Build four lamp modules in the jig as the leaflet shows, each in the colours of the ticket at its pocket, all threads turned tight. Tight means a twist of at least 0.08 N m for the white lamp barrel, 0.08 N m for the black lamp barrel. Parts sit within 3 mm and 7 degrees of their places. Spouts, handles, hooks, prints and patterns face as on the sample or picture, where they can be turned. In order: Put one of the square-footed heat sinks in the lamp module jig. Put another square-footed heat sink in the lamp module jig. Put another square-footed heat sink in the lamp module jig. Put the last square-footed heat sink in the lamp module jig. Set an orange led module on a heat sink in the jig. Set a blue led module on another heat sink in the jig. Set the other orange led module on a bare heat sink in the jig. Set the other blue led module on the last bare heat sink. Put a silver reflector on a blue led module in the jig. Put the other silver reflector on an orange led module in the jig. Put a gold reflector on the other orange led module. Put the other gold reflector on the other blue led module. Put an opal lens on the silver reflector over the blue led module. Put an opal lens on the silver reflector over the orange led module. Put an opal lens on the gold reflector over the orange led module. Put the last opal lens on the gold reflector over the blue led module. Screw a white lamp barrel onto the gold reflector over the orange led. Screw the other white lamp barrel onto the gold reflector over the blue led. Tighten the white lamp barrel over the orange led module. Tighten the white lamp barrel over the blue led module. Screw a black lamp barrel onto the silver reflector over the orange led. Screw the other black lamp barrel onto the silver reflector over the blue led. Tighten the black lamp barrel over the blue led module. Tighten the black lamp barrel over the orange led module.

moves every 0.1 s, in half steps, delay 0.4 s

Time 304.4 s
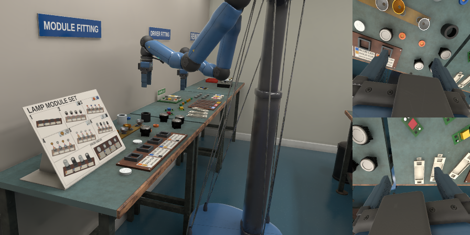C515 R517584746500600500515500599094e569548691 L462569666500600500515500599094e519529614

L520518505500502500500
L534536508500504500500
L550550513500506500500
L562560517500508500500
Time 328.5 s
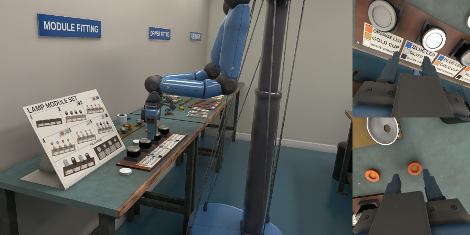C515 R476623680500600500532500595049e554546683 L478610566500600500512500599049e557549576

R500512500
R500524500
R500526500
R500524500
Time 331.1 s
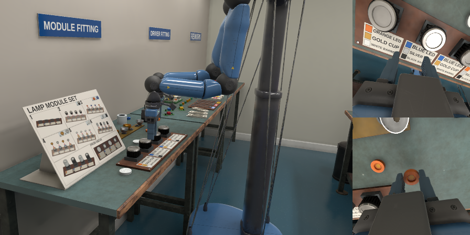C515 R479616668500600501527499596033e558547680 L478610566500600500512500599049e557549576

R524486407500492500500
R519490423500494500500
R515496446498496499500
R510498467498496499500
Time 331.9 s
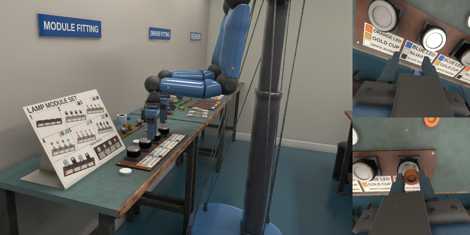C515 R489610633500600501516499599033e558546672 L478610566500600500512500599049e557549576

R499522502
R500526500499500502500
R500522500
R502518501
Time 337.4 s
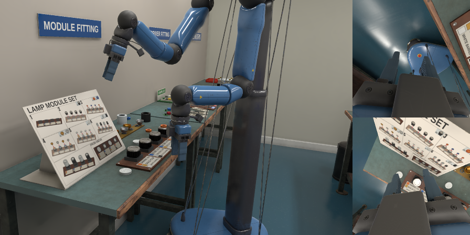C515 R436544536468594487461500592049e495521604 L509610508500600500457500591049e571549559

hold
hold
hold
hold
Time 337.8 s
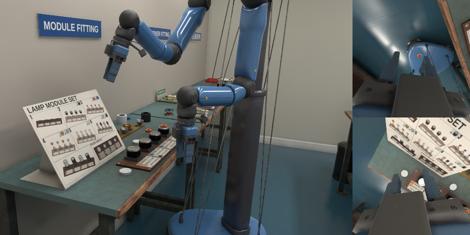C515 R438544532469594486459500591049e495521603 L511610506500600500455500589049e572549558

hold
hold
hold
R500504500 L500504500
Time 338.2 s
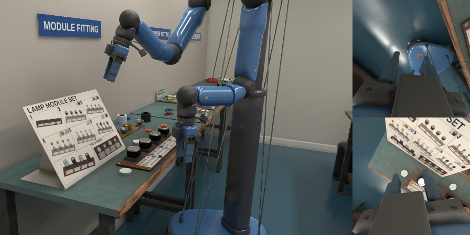C515 R438544532469594486459500591049e495521603 L511610506500600500455500589049e572549558

R500512500e500512500 L500512500e500512500
R500520500e500524500 L500520500e500524500
R500528500e500532500 L500528500e500534500
R500536500e500538500 L500536500e500538500
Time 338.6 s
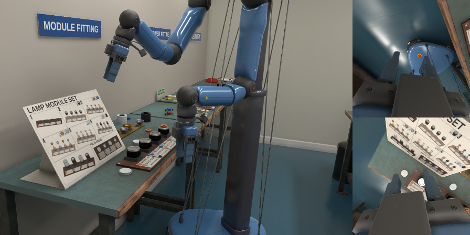C515 R438544532469594486459500591049e495521603 L511610506500600500455500589049e572549558

R500544500e502542501 L500544500e500542500
R500552500e501544503 L500552500e500542500
R500550500e501544503 L500550500e500540500
R502542501e502542501 L500542500e500540500
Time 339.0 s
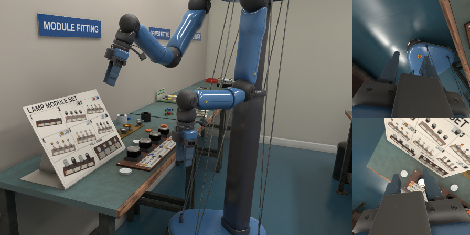C515 R438549532469594486459500591049e495528603 L511615506500600500455500589049e572555558

R502538501e500540500 L500538500e500540500
R500540500e500540500 L500538500e500540500
R500538500e500540500 L502538501e500540500
R500538500e500540500 L500540500e500540500
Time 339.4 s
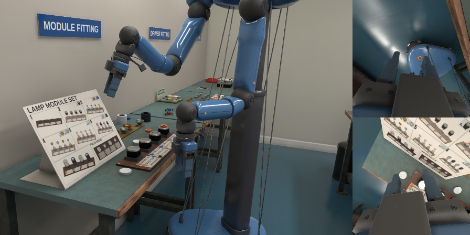C515 R438560532469594486459500591049e495537603 L511626506500600500455500589049e572564558

R500538500e500540500 L500538500e500540500
R500540500e500540500 L500540500e500540500
R500538500e500540500 L502540501e500540500
R501538503e500540500 L502538501e500540500
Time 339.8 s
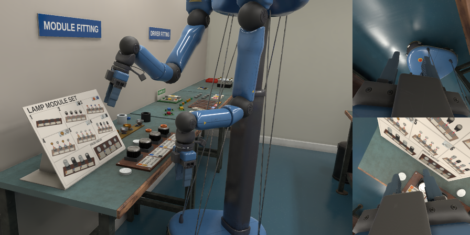C515 R438569532469594486459500591049e495546603 L511635506500600500455500589049e572573558

R501538503e500540500 L500538500e500540500
R500538500e500540500 L500538500e500540500
R500540500e500540500 L500540500e500540500
R500538500e500540500 L500538500e500540500
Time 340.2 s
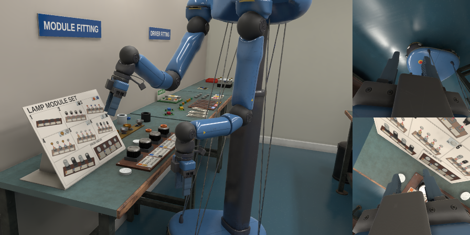C515 R438578532469594486459500591049e495555603 L511644506500600500455500589049e572582558

R500540500e500540500 L499538502e500540500
R500538500e500540500 L499538502e500540500
R502538501e500540500 L500538500e500540500
R500538500e500540500 L500540500e500540500
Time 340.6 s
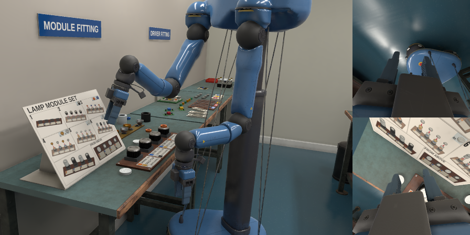C515 R438587532469594486459500591049e495564603 L511653506500600500455500589049e572591558

R500540500e500540500 L500538500e500540500
R500540500e500540500 L500538500e500540500
R500540500e500540500 L500540500e500540500
R500538500e500540500 L500540500e500540500
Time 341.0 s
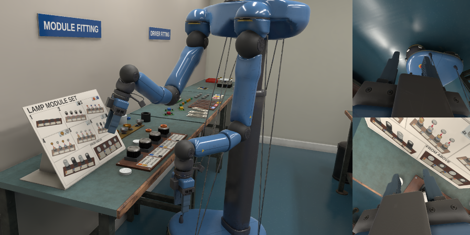C515 R438596532469594486459500591049e495573603 L511662506500600500455500589049e572600558

R502532501e498538499 L500532500e500540500
R502524501e498534496 L500524500e502538501
R500514500e499522497 L502516501e502524501
R500506500
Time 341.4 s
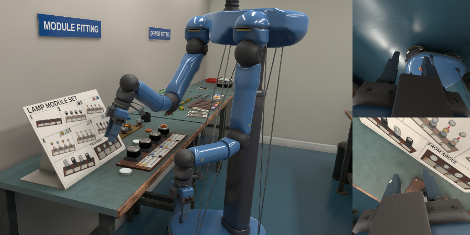C515 R438605532469594486459500591049e495581603 L511671506500600500455500589049e572609558

hold
hold
hold
hold
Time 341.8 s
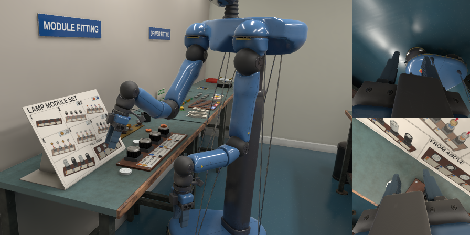C515 R438609532469594486459500591049e495586603 L511675506500600500455500589049e572614558

R493488505499498502500 L500486500
R483472509498498503500 L500468500
R471448518496496507500 L500450500
R457426526496494511500 L500440500
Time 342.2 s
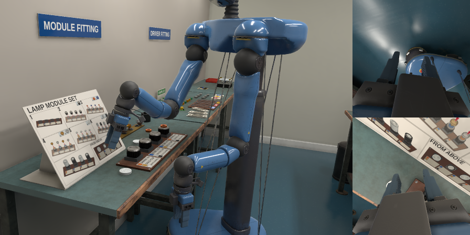C515 R438609532469594486459500591049e495586603 L511675506500600500455500589049e572614559

R451414529495492513500 L500448500
R449410533494490510500 L500468500
R447410532494490510500 L500486500
R447410532493492512500
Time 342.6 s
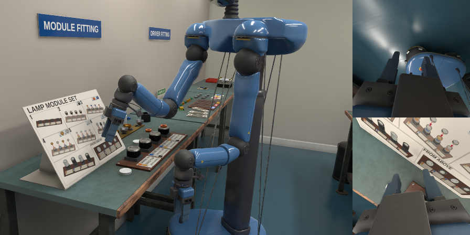C515 R432598535464592482456500590049e492585603 L511665506500600500455500589049e572614558

R446410533493492512500
R444412537494490510500
R440418539494490510500
R436426546495490509500
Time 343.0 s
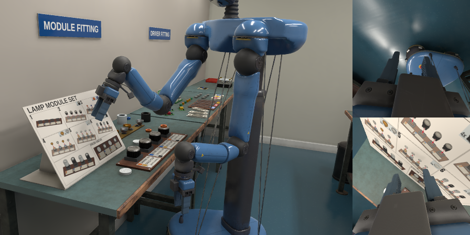C515 R421579542458587475449501586049e484580604 L511661506500600500455500589049e571614558

R430440552496490507500
R426458559497488505500
R425488565499488502500
R427516571502488497500
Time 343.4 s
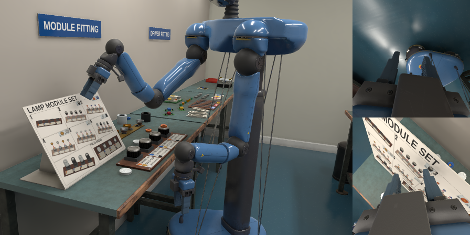C515 R407561551454583468443500582049e473572606 L511661506500600500455500589049e571614558

R436542567505486496500
R446562561505486496500
R459580555506488494500
R467592548506490494500
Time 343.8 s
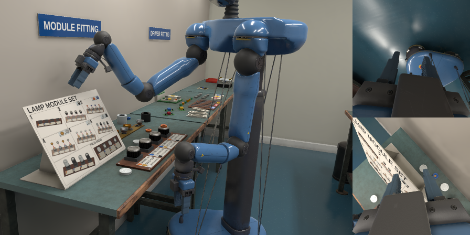C515 R391557565457582463435500576049e462568616 L511661506500600500455500589049e571614558

R475598539506490494500
R479602532506492494500
R483604525507496495500
R489604519508498493500
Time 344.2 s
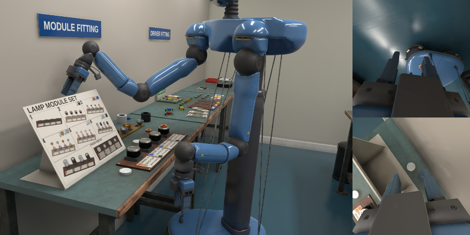C515 R381574578464585462428500570049e460572626 L511661506500600500455500589049e571614558

R493606512508498493500
R494606506508500493500
R499596502509502492500
R502578497509502492500
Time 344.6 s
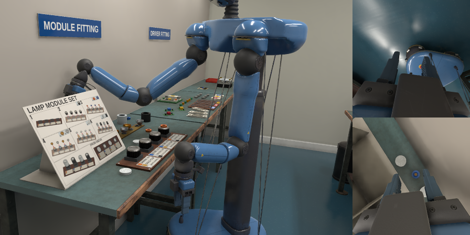C515 R377597583470589466425501567049e462578631 L511661506500600500455500589049e571614558

R503552495507502495500
R502530497506502497500
R501512498
R500502500500500500500
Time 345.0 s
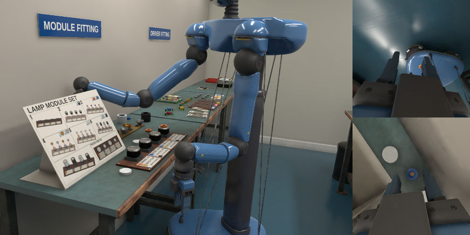C515 R377618584476593472426501567049e463580631 L511661506500600500455500589049e571614558

hold
hold
hold
hold
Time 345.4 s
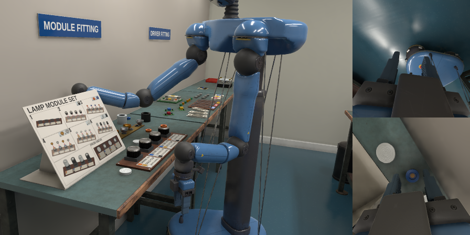C515 R377622583477594475426500567049e463579630 L511661506500600500455500589049e571614558

R500512500
R500524500
R502528501
R500524500
R500518500
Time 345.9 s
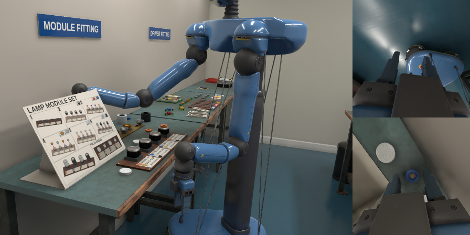C515 R377623583477594474426500567049e463579630 L511661506500600500455500589049e571614558

R500510500
hold
hold
R500498500500500500475
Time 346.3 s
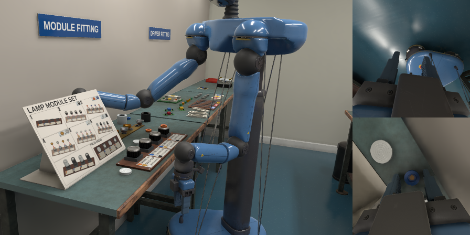C515 R377629583477594474426500567049e464580630 L511661506500600500455500589049e571614558

R500500500
hold
hold
hold
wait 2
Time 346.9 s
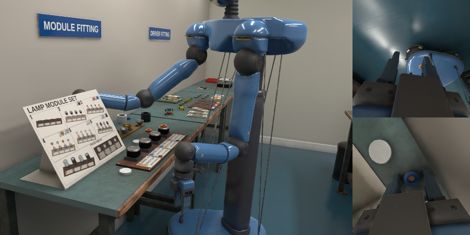C515 R377629583477594474426500567042e464580630 L511661506500600500455500589049e571614558

hold
hold
R502500501
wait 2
R502486501
R501468503
R500440504496498502500
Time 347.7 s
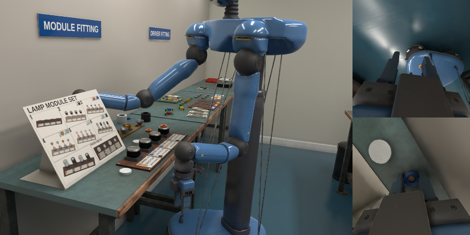C515 R377629583477594474426500567033e464580630 L511661506500600500455500589049e571614558

R501416505492496507500
R503402506486496513500
R506398506482494515500
R509396496486494513500
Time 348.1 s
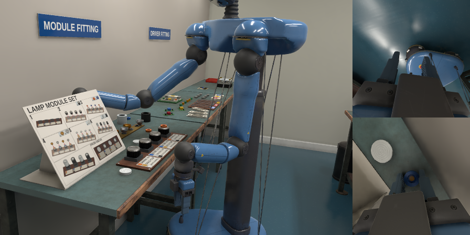C515 R377625584477594474426500567033e464580631 L511661506500600500455500589049e571614558

R511396485490498510500
R516398477492500507500
R521398473493502505500
R524400470493502505500
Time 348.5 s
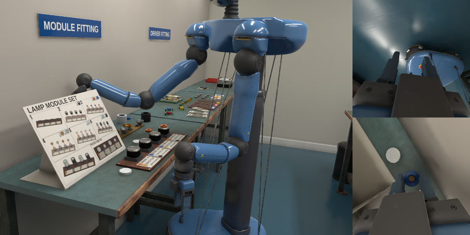C515 R378603585469588463424500564033e464582633 L511661506500600500455500589049e571614558

R528404468493500505500
R534408465492500507500
R541412461492502507500
R551422456493502505500
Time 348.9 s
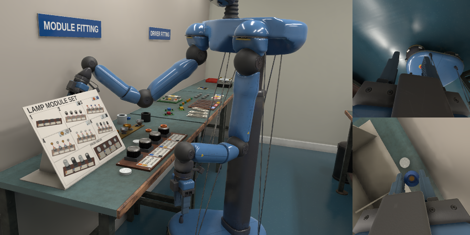C515 R382580580464584458424500565033e462577629 L511661506500600500455500589049e571614558

R560438449495502504500
R567470444498502503500
R573504443
R572538447502500497500
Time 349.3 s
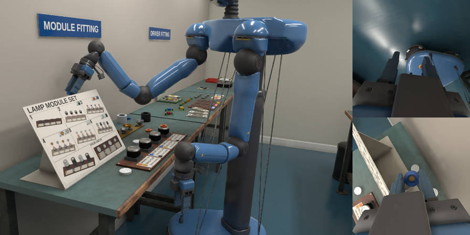C515 R390561572460579454425500566033e462573623 L511661506500600500455500589049e571614558

R569558452506500494500
R565570459507502492500
R562576462509502492500
R561580463510500490500
